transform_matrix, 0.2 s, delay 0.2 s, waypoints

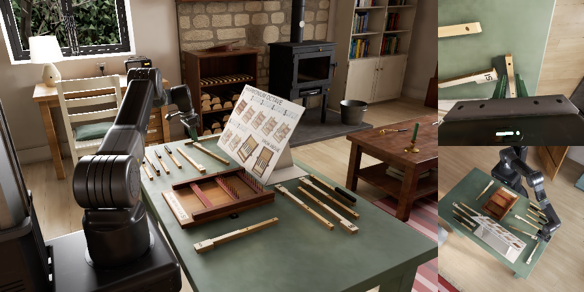R 528 631 21, 21 0 -98, 1 100 0, 19. Base. Camera -6 -685 581, 41 82 -39, 89 -46 -3
matrix: -0.978 0.013 0.208 0.528 0.013 1.000 0.001 0.631 -0.208 0.004 -0.978 0.021; gripper: 0.019
base: 0.000 0.000 0.000

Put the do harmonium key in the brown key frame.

matrix: -0.976 0.027 0.214 0.528 0.028 1.000 -0.002 0.631 -0.214 0.004 -0.977 0.023; gripper: 0.000
base: 0.000 0.001 -0.001
